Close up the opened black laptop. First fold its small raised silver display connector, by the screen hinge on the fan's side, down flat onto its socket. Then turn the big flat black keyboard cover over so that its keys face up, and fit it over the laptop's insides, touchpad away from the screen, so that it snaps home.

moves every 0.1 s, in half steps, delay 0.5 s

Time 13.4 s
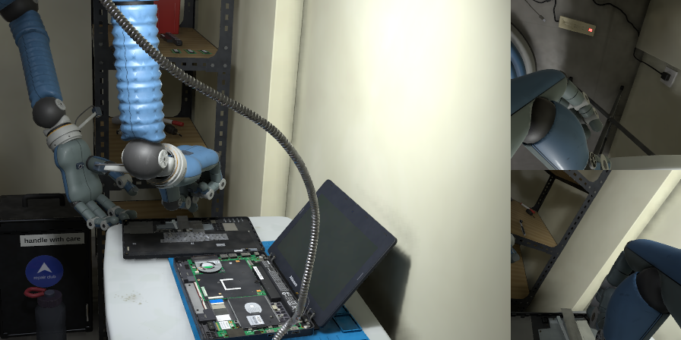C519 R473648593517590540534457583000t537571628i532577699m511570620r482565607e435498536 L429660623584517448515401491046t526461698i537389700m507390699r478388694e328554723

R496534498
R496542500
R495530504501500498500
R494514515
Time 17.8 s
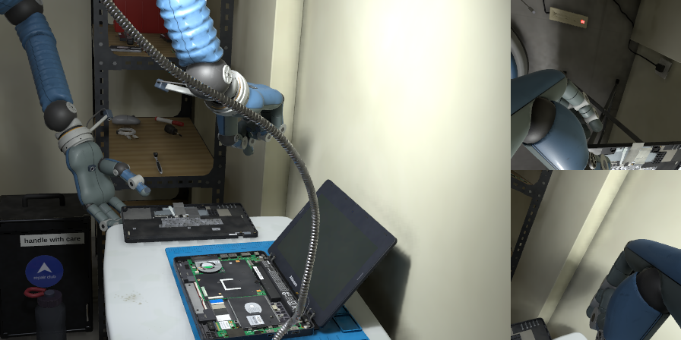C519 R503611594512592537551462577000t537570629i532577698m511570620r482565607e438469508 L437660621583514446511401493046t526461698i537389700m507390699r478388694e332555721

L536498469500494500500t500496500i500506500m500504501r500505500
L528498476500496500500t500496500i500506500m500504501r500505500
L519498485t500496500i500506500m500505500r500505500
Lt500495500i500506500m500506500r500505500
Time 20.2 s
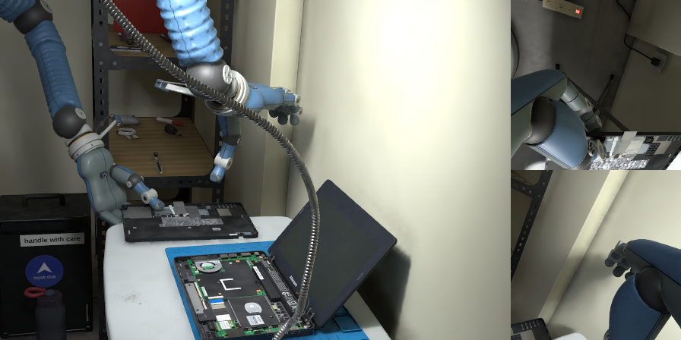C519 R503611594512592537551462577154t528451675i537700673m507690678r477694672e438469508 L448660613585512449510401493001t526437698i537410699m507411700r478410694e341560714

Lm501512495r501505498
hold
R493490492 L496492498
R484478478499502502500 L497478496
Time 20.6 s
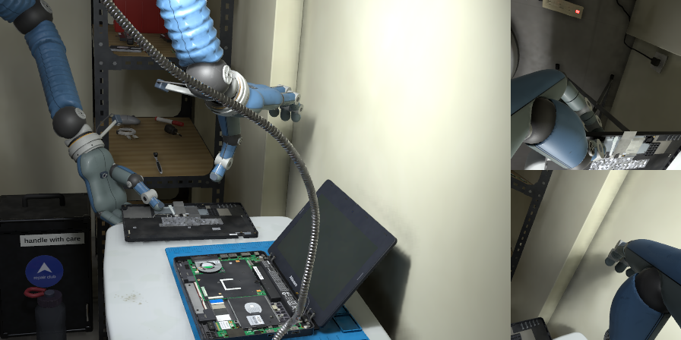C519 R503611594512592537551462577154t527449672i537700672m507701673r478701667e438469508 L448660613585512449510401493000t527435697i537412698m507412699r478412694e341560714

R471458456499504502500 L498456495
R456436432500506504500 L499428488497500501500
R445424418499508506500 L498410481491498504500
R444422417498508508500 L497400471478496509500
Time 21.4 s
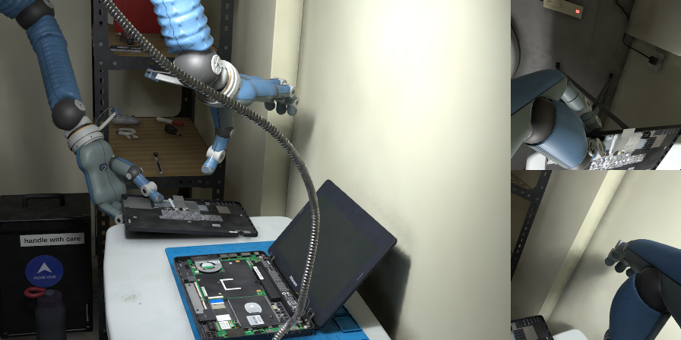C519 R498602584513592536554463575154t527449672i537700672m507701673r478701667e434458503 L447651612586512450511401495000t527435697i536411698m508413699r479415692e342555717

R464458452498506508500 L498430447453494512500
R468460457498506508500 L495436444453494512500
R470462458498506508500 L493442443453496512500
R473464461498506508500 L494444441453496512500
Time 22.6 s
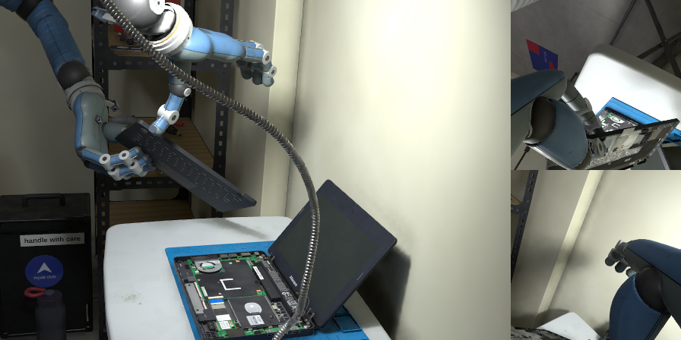C519 R480580560510594534567469568154t527448672i537701672m507701673r478701667e419432487 L446618588589501455532428561000t527435697i537412699m508413699r479415693e340551720

R480478474500506504500 L494466436453500509500
R480480474500506504500 L493466438453500509500
R481482477497506505500 L493468438453500509500
R480482478 L493470440454500510500
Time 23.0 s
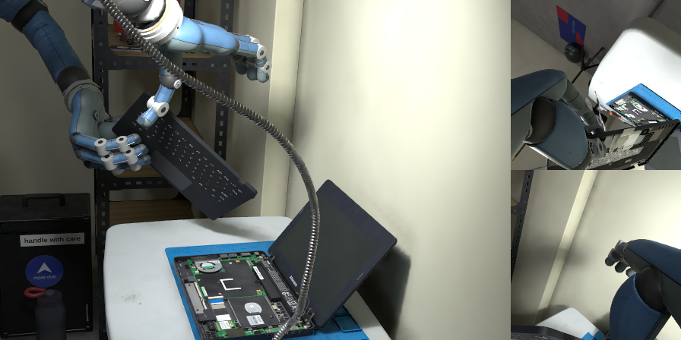C519 R477576554508594532570472565154t527448672i537701672m507701673r478701667e413426482 L445610576590496457537453580000t527435697i537412699m508413699r479415693e337562715

R481484479498504504500 L493470440454502510500
R482484477498506504500e487490495 L493472443454502510500
R484486478498506504500 L495472444453502508500
R483488480497506505500 L493476447453502508500
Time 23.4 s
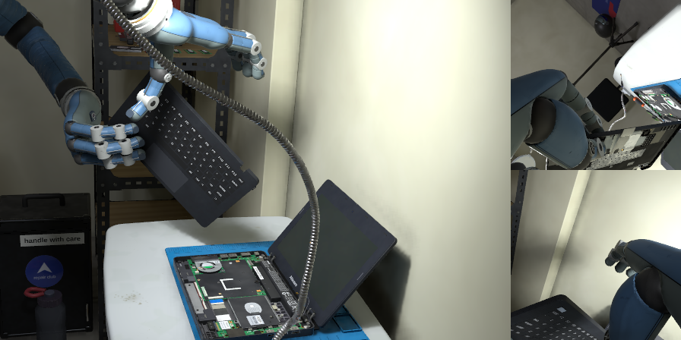C519 R474573550507594532573473563154t527448672i537701672m507701673r478701667e410423480 L445605567591492458539476589000t527435697i537412699m508413699r479415693e336570710

R483488485498506504500 L492476449453502508500
R484490483498506504500 L493476452453504509500
R483492485498504504500 L495476453453504509500
R486494484498504504500 L495480457455504509500
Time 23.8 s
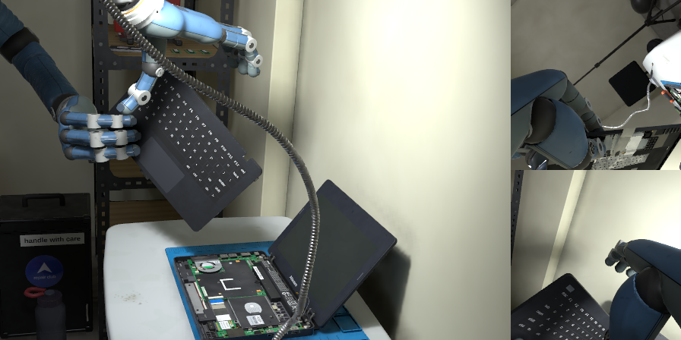C519 R471571546507595531576475560154t527448672i537701672m507701673r478701667e406420478 L444601557591488460540504591000t527435697i537412699m508413699r479415693e336579702

R487494486498504504500 L495484461455504509500e507544429
R487496486498506504500 L495486470455504509500
R485498490498506504500 L496490482453506508500
R487502491 L496492491453506508500
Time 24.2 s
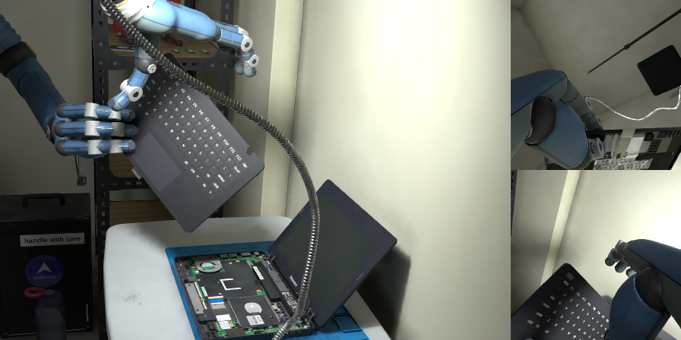C519 R469569543506595530578477558154t527448672i537701672m507701673r478701667e403417478 L444597549591483463541531586000t527435697i538411699m508413699r478414693e336588692

R488504492498504504500 L497496496453506508500
R488506492498504504500 L499498497453506508500
R490510493498504504500 L498500499456506507500
R489514495499504502500 L498498499456506507500t502467486i498521491m500512494r500503499
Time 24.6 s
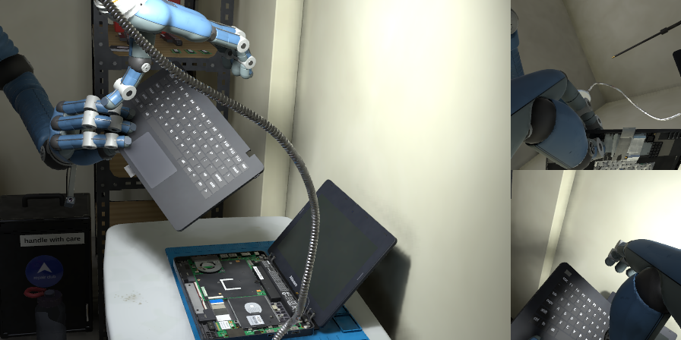C519 R467569540505595529580479556154t527448672i537701672m507701673r478701667e400416477 L443594543591479465541556572000t527434696i538411699m508413700r478414693e338595681

R492520498 L498498499456506507500e501528424
R493528501 L498498499453508508500
R495532504 L498498499459508506500
R497530505 L498498499467506503500
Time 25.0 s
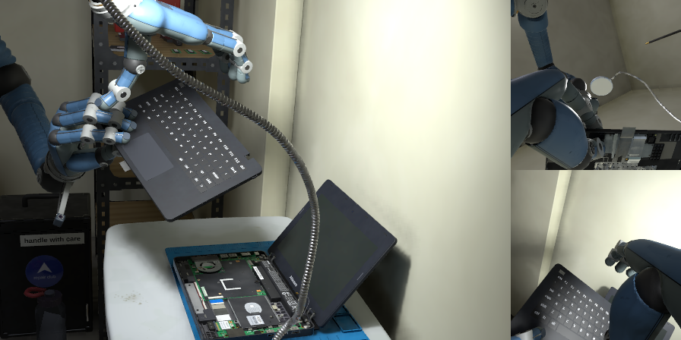C519 R465570538504596528583481553154t527448672i537701672m507701673r478701667e400415478 L443594542591474467540577549000t527434696i538410699m508413700r478414693e339600668

R496520507 L498496499479502502500
R497508505
hold
hold
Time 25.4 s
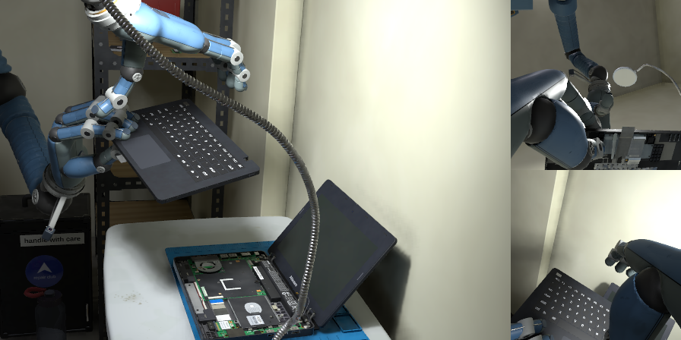C519 R464574537504596528583481552154t527448672i537701672m507701673r478701667e402417480 L443594542590470469539588528000t527434696i536410699m507414699r478415693e339604659

L499496502
hold
hold
hold
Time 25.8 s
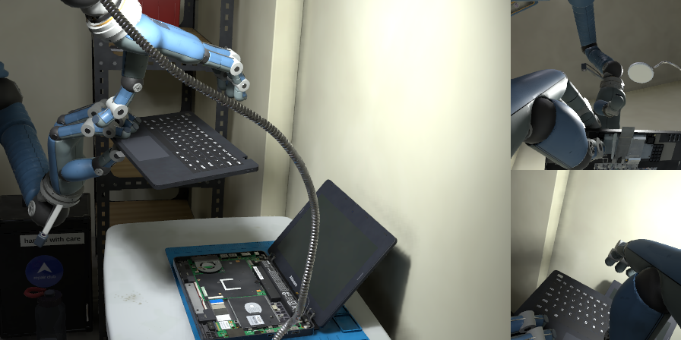C519 R464578538503596528583482552154t527448672i537701672m507701673r478701667e406419483 L443594542590468471537591516000t527434696i536410699m507414699r478415693e340606652

R496496503
R495496504 L498494504
L498494504499500497500
hold
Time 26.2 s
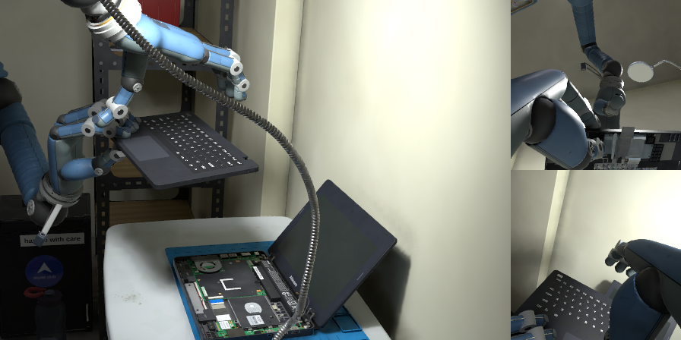C519 R464578538503596528583482552154t527448672i537701672m507701673r478701667e406420483 L443594542591468472537592516000t527434696i536410699m507414699r478415693e339606652

L496496503
hold
Lt502468487
R499496502 L496496503
R504488497499502497500 L491498518499496497500
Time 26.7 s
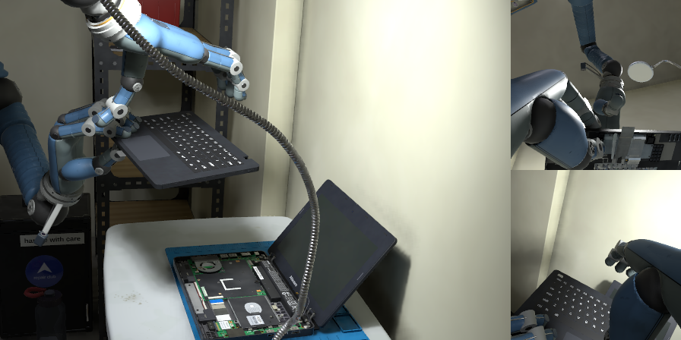C519 R464578538503596528583482552154t527448672i537701672m507701673r478701667e406419483 L443594542591468472537591516000t527434696i536410699m507414699r478415693e339606652

R514480491499502493500 L481500537499490497500
R526480484499502488500 L467504569499482497500e453508534
R538488483498502486500 L454506593499474497500i500523490e432512544
R548512484497502483500 L449506609500468496500e421514545
R558536487497502483500 L447508612498462495500e418512537
R565564491497502483500 L451506605498460495500e424512522
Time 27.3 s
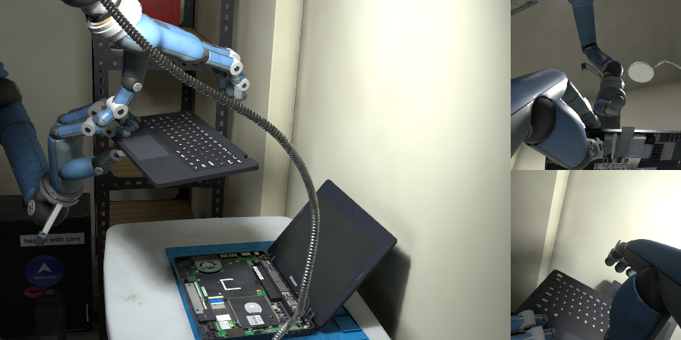C519 R465578538504596528583482552154t527448672i537701672m507701673r478701667e406419483 L443594543591468472537591516000t527434697i536410699m507414700r478415693e339606652

R571584494497502483500 L456506594497460496500
R571598498497504480500 L463504577497464496500
R569604502497504480500 L471502561499468497500
R565608504497504483500e586626551 L479500541499478497500
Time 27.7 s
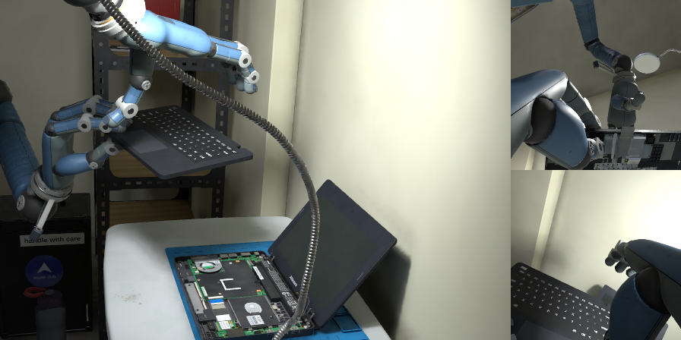C519 R471576536511595528582476551154t527448672i537701672m507701673r478701667e406420484 L437595557593469484535591521000t527434697i536410699m507414700r478415693e329608660

R563608503497504485500e577630542 L487498525499486497500
R561610504497504485500e569632540
R560608506497504485500
R549592505498502486500 Lt501468486r500502500
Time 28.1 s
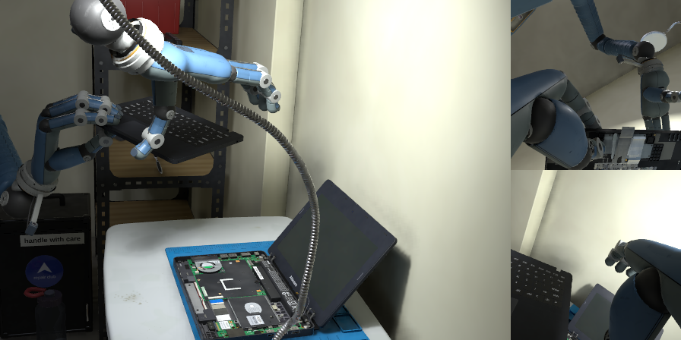C519 R485591534522594526580468551154t527448672i537701672m507701673r478701667e424438491 L429597576595468507528591529000t527434697i536410699m507414700r478415693e314610664

R536566505499502488500
R519536503 L497496501500500496500
hold
hold
